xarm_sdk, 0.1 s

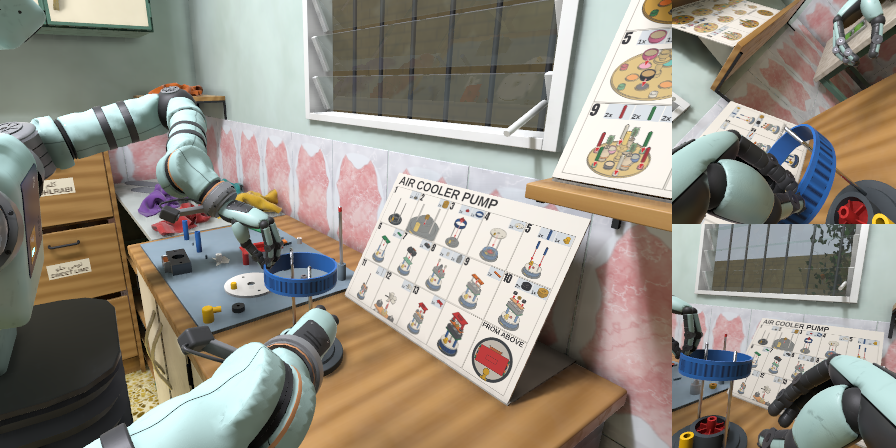R 380 -344 163, 13 74 -66, 90 19 39, 12, tips 13 27 104, 18 52 106, 4 52 105. L 417 -124 176, 20 -19 -96, -69 67 -27, 0, tips 14 -36 104, 18 -44 105, 4 -43 106. Base. Camera 203 -765 464, 45 83 -32, 88 -48 -1
right.set_servo_cartesian([380.2, -344.2, 162.8, 149.2, -40.1, 123.1])
right.set_gripper_position(127)
right.move_thumb(12.6, 27.0, 104.5)
right.move_index(17.6, 51.7, 105.6)
right.move_middle(3.6, 51.6, 105.3)
left.set_servo_cartesian([417.5, -123.7, 176.4, -164.1, 0.3, -134.2])
left.set_gripper_position(0)
left.move_thumb(13.6, -36.2, 103.9)
left.move_index(17.6, -44.4, 104.9)
left.move_middle(3.9, -43.3, 105.6)
base.move(0.0, 0.0, 0.0)

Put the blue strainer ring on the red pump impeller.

right.set_servo_cartesian([380.1, -343.8, 162.9, 149.2, -40.1, 123.1])
right.set_gripper_position(126)
right.move_thumb(12.2, 26.8, 104.1)
right.move_index(17.6, 51.1, 105.4)
right.move_middle(3.6, 51.8, 105.3)
left.set_servo_cartesian([417.3, -123.4, 144.2, -163.8, 0.3, -134.1])
left.move_thumb(18.0, -68.6, 83.4)
left.move_index(15.7, -21.6, 91.0)
left.move_middle(4.3, -29.0, 96.7)
base.move(0.1, 0.0, 0.0)
